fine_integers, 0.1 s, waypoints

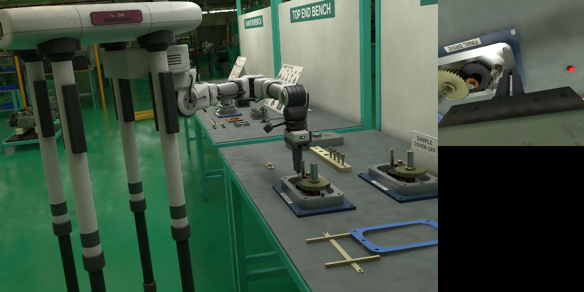R 484 -283 888, 0 0 -100, 43 90 0, 7. Base. Camera -461 -1304 1309, 53 82 -23, 83 -56 -9
48444,-28256,88788,6896,30609,-64,656,0,0,0

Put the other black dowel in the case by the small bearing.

48509,-28228,88742,6790,30648,-26,44,-25,-39,4
